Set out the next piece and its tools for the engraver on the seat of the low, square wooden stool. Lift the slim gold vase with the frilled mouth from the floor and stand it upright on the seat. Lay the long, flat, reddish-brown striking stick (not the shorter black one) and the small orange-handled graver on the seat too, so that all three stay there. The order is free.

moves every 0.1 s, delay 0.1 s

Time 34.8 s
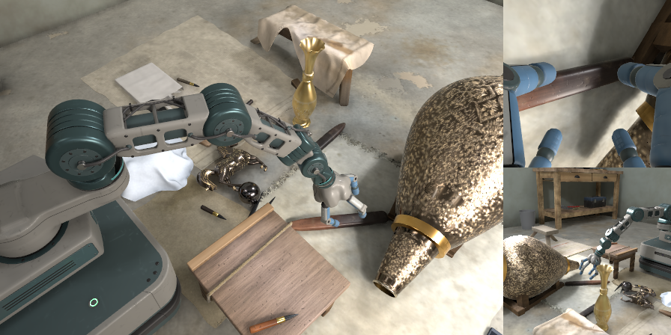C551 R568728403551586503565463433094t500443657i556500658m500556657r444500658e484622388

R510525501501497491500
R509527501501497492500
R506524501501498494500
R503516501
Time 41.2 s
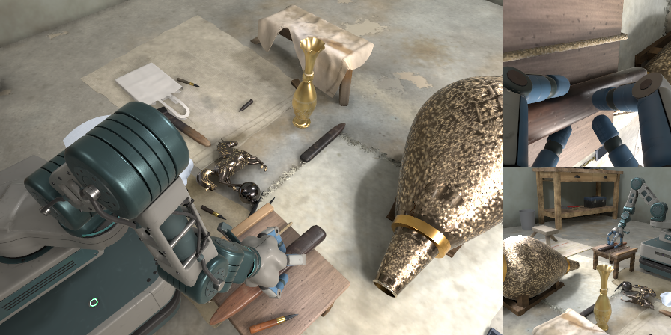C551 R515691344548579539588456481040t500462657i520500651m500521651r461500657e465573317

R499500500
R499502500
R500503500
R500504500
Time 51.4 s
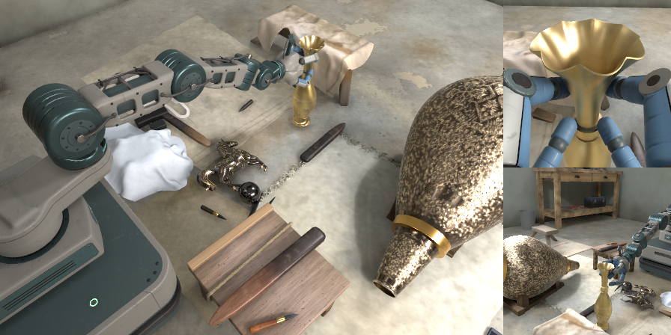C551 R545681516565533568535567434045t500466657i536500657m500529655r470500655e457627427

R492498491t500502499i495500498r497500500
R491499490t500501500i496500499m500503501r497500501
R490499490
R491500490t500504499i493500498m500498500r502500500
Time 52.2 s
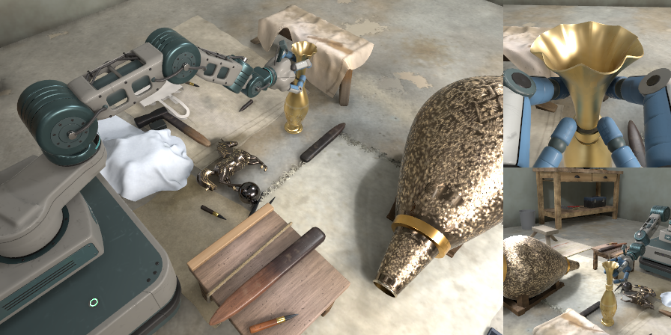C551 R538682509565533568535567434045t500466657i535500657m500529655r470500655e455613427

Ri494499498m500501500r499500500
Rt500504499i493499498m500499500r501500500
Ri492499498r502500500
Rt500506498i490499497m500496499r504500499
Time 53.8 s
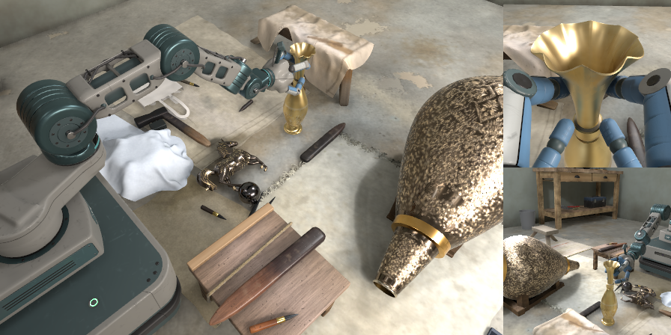C551 R537682508565533568535567434050t500465657i537500657m500534657r466500657e455612427

R500504500i495500499r502500499
R499505500r501500499
R500500500t500502500i497500499
Rt500501500i499500500r499500501
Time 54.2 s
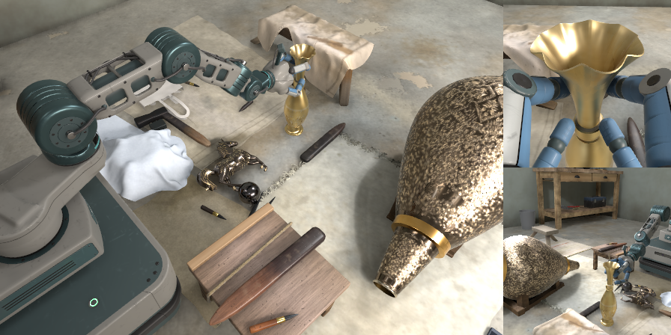C551 R537683508565533568535567435049t500465657i537500658m500533656r467500656e455614427

Rt500499500i501500500m500501500r498500501
Rt500497500i503500500m500504500r496500501
Rt500495500i505500500m500506500r494500500
R500499500t500490499i509500499m500509500r491500500
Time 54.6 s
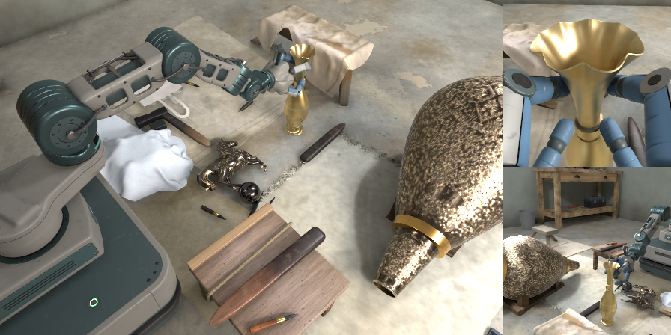C551 R537683508565533568535567434050t500464658i538500658m500533656r466500657e455613427

Rt500496500i505500500m500504501r496500501
Rt500488500i515500499m500513501r487500500
Ri514500499m500512501r489500500
Ri513500499
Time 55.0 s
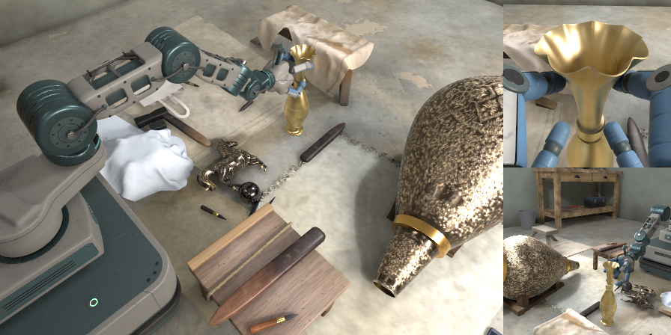C551 R537683508565533568535567434069t500455658i548500658m500543657r457500658e455613427

Ri501500500
Ri496500501
Ri495500501
hold
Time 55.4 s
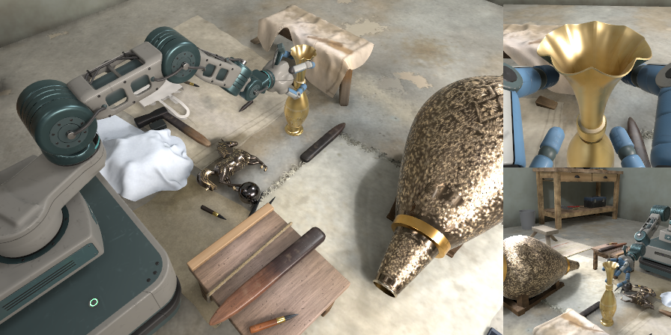C551 R537683508565533568535567434085t500447657i556500657m500552658r448500657e455613427

Ri498500500
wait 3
R501507500503500497500
R502515501506500494500
R503525501509500491500
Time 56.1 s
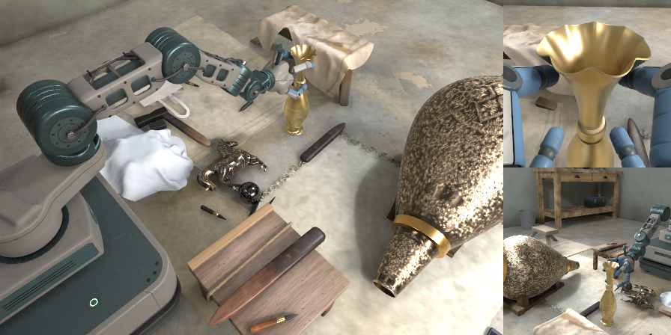C551 R537683508565532568535567435086t500447657i553500658m500552658r448500657e455615427

R503526501511500490500
R502525500510500491500
R501518499509500492500
R500510499
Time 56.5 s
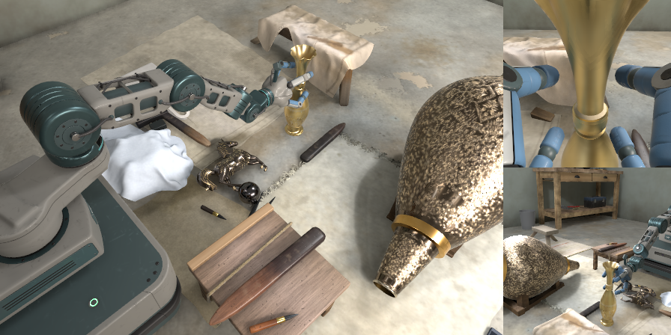C551 R539693509568513572545570444086t500447657i553500658m500552658r448500657e455636425

hold
R500499500
hold
Rt500512500i488500500m500488500r512500500
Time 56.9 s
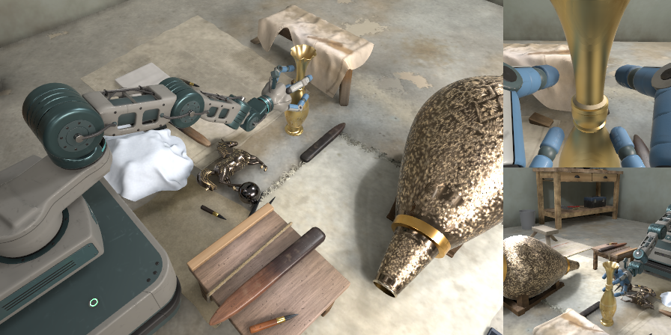C551 R539695508569507572547571447086t500447657i553500658m500552658r448500657e454644423

hold
Rt500512500i488500500m500488500r512500500
Rt500512500i487500500m500487500r512500500
Rt500512500i487500500m500487500r512500500
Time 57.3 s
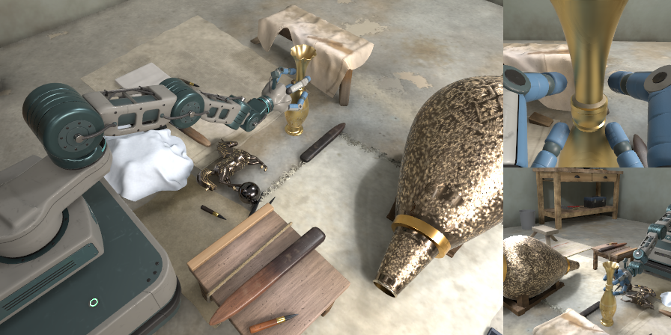C551 R539695508569507572547571448066t500458658i543500658m500543658r457500657e454644423

Rt500512500i487500500m500487500r512500500
Rt500501499i497500499m500495498r503500499
Rt500507496i487500494m500482492r516500493
Rt500516492i475500487m500470485r528500486
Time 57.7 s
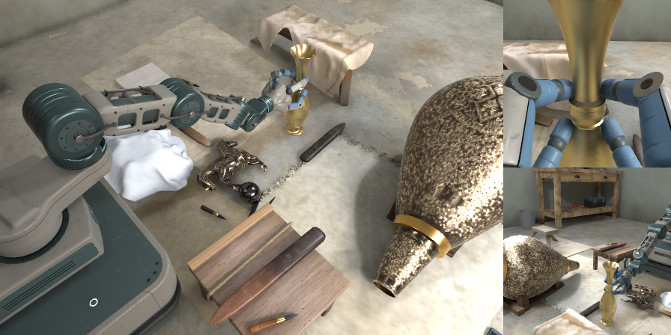C551 R539696508569508572547571447048t500469658i532500658m500535659r465500659e454644423

Rt500520491i470500484m500465482r534500483
Rt500519491
Ri472500485
Rt500518492
hold
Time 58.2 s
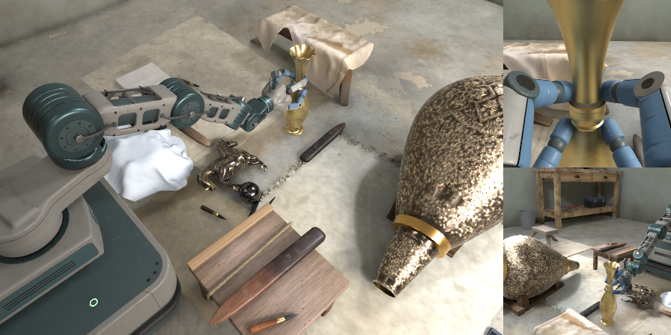C551 R539696508569508572547571447044t500471656i529500657m500534658r467500657e454644423

hold
R500487500501501500500
R500474500501502500500
R501458500501503499500
R502452498500503499500
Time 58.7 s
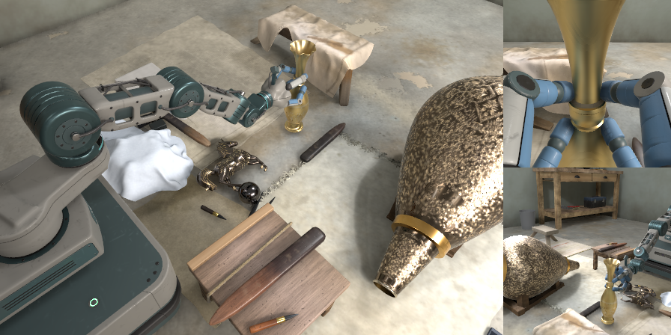C551 R538690508570508571546571447044t500471656i529500656m500534658r467500657e455637425

R505447493500504499500
R509448487500506500500t500517492i472501485m499465482r533501483
R513452479500507500500
R516455471501508499500i472501485m499466482r533501483
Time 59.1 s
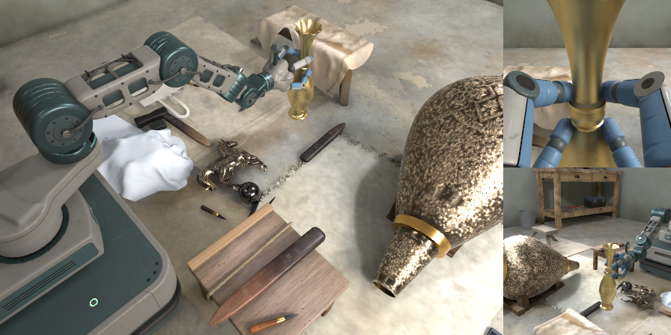C551 R540670504574508566543571444044t500471656i529500656m500534658r467500657e453617428

R522461462501509499500i472501486m499465482r532501484
R524467458500509499500i472501485m499466482r533501483
R526471454500510499500i472501485m499466482r533501483
R525472452500510499500i472501485m498466482r533501483
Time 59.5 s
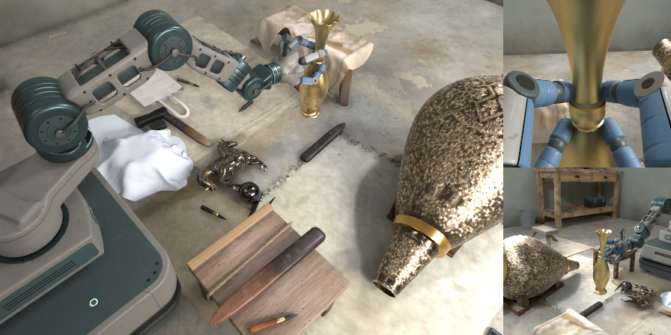C551 R549656488582508557536571439044t500471656i529500656m500534658r467500657e453602423

R522473452500510500500i472501485m498466482r533501483
R520474451500511500500i472502485m498466482r532502483
R517474451500512500500t500517493i472502486m498466482r533502483
R515474451501512499500i472502486m498466483r532502484
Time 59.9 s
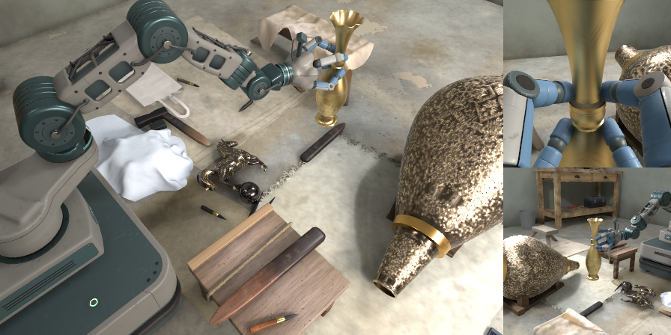C551 R557647470588508546528571435044t500471656i529500656m500534658r467500657e453592416

R513473450500512499500i472502486m498466482r532502484
R512475449500512500500i472502486m498466482r532502484
R510476448500513500500i473502486m498466482r532502484
R508480447500513499500i473502486m498466482r532502484
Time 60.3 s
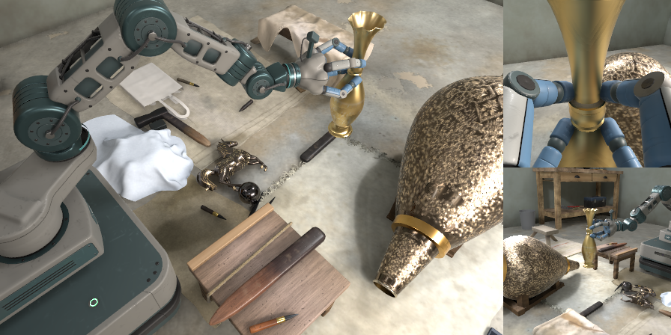C551 R563637449595508531516571431044t500471656i529500657m500534658r467500657e450584410

R505484445500513499500i473502486m498466482r532502484
R504487443500514499500i473502486m498466482r533502483
R501492444500514500500i473502486m497466482r533502483
R498496444500514500500i473502486m497466482r533502483
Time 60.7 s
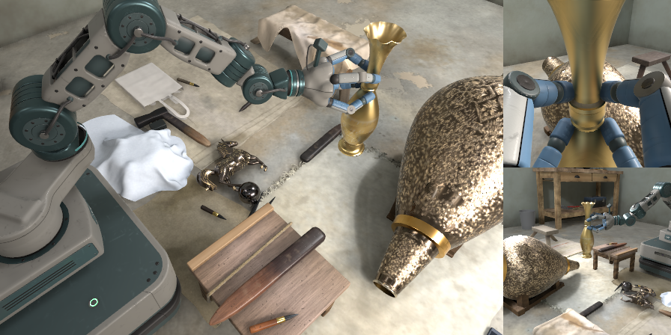C551 R565630423599507510502571429044t500471656i529500656m500534658r467500657e447580405

R495498443500514500500t500516493i473502486m497466482r533502483
R493499444500515499500i473502486m497466482r533502483
R490499445500515499500i473502486m497466482r533502483
R488499445500515500500i473502486m497466482r533502483
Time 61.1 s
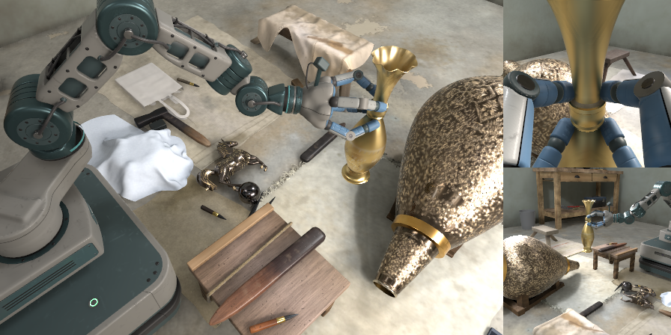C551 R563630399599507490488571431044t500471656i529500656m500534658r467500657e446578401

R485499444500515500500i473502486m497466482r533502483
R482499446500514500500i473503486m497466482r533502483
R479499447499514500500i473503486m497466482r533503483
R477498448499515500500i473503486m497466482r533503483
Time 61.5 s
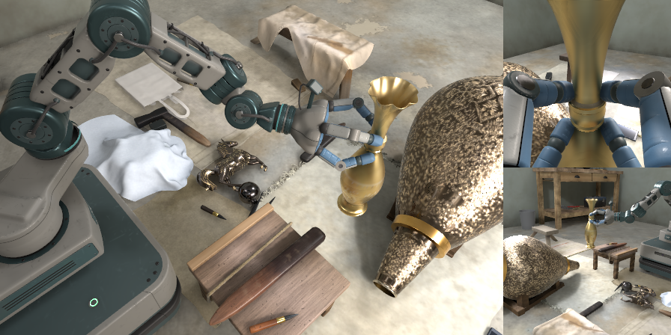C551 R556630375595508471474571435044t500471656i529500656m500534658r467500657e444577398

R474499450500515500500i473503486m497465482r533503483
R472499451500515500500i473503486m497465481r533503483
R469499453500516500500i473503486m497465481r533503483e488506496
R468500455499516500500i473503486m497465481r533503483
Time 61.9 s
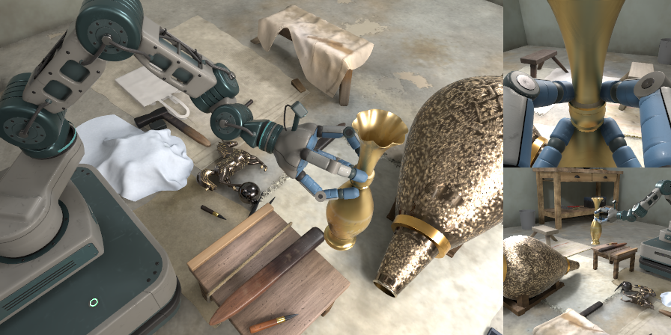C551 R546630356588508454463571440044t500471656i529500656m500534658r467500657e441576395

R468504458499514500500i473503487m497465482r533503483
R471512462500513500500i473503487m497465482r533503483e480525491
R478519473500509499500i474503487m497465482r533503483e481537492
R486526484500506500500i474503487m497465482r533503483e487538494
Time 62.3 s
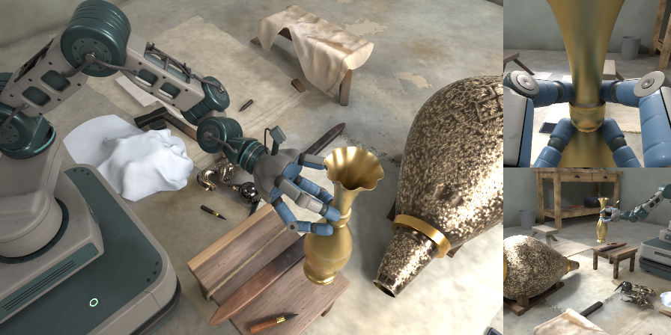C551 R532633337576508436451571450044t500471656i529500657m500534658r467500657e434582392

R493527492i474503487m497465482r533503483e497533497
R497522498t500515494i474503487m497465482r533503483e500526499
R499513500i474503487m497465482r533503483e499516499
Ri474503487m497465482r533503483
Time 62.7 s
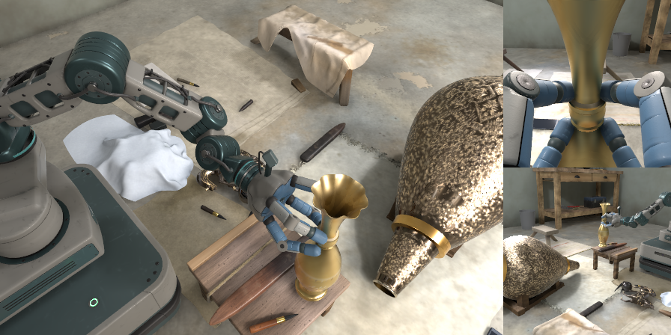C551 R529643334574508433449571451044t500471656i529500657m500534658r467500657e431595390

R500499500i474503487m497465482r533503483
Ri474503487m497465482r533503483
Ri474503487m496465481r533503483
R500500500i474503487m496465481r533503483
R500502501i474503487m496465481r533503483
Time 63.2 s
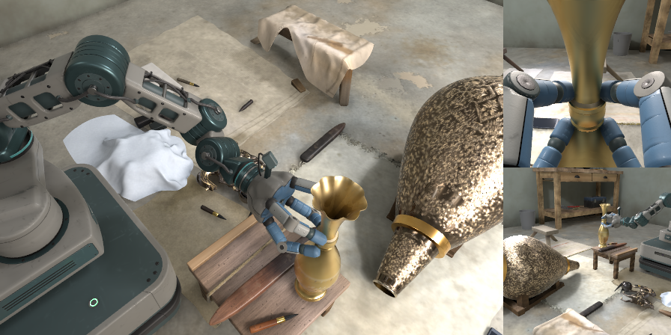C551 R529644334574508433449571451044t500471656i529500657m500534658r467500657e431597390

R500503501i474503487m496465481r533503483
R500503500i474503487m496465481r533503482
R500503499i474503487m496465481r533503482
R500504500i474503487m496465481r533503482e498508499
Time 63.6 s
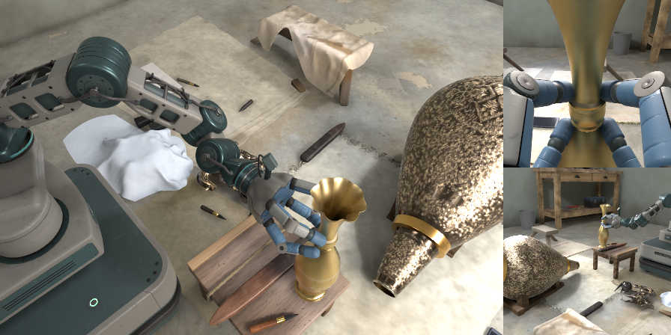C551 R529645334574508433449571451044t500471656i529500657m500534658r467500657e431598390

R500506501i474503487m496465481r533503483
R500499500500500500500i474503487m496465481r533503483e500498500
Ri474503487m496465481r533503483
Ri474503487m496465481r533503483
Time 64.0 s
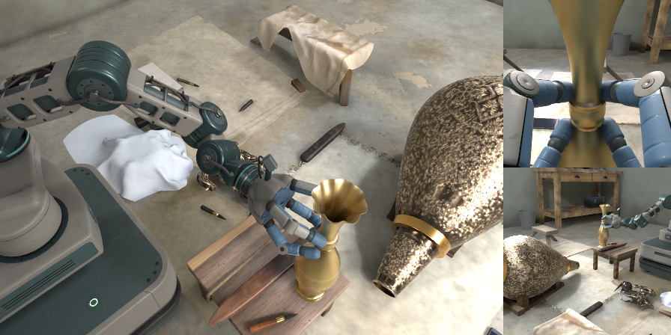C551 R529645333574507433449571451044t500471656i529500657m500533658r467500657e431599389

Ri474503487m496465481r533503483
Ri474503487m496465481r533503483
Ri475503487m496465481r533503483
R500500501t500510496i482503492m497475488r524503489
Rt500503499i495501498m499492498r507501498
Rt500499500i501500500m500501500r499500500
Rt500497500i503500500m500503500r497500500
Rt500494500i506500500m500505500r495500500
Rt500482500i518500500m500515499r484500500
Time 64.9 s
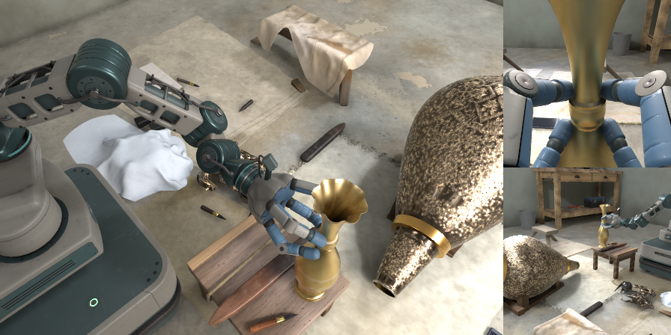C551 R529645334574507433449571451049t500468656i532500657m500536658r464500657e431598390

Rt500483501i519500500m500516499r484500500
Rt500490501i511500500m500513499r492500500
Ri503500500m500502500r499500500
hold
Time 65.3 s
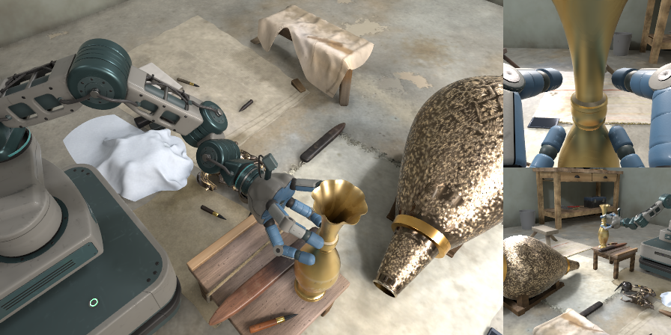C551 R529645334574507433449571451081t500451657i549500657m500551657r450500657e431598390

Rm500496500
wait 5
R499500499
hold
hold
hold
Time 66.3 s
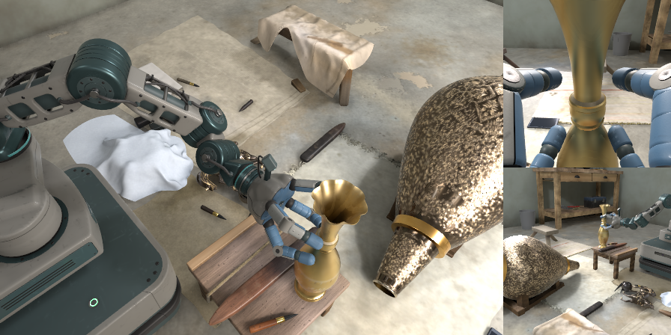C551 R529645333574507433449571451078t500451657i549500657m500549657r451500657e431598389

R492500508t500493500i507500500m500507500r493500500e487504502
R483499516t500489500i511500500m500511500r489500500e476509504
R475497524e467511505
R471496526e463512503
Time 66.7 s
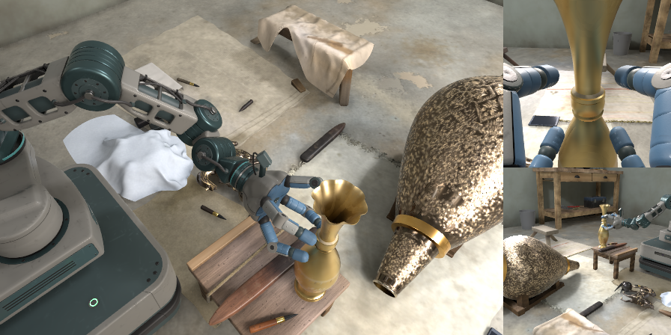C551 R527645336574507433449571451085t500447658i552500657m500552657r448500657e426600390

R474498524r498500500e468511502
R480499518e477510501
R489499509e489506501
R496499504
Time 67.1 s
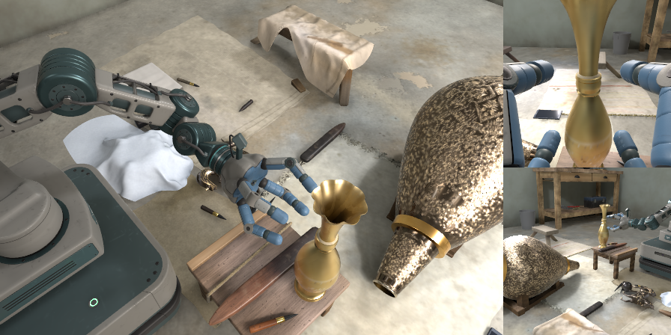C551 R516644345574507434449571451100t500441657i559500657m500559657r441500657e413604391

hold
hold
hold
hold
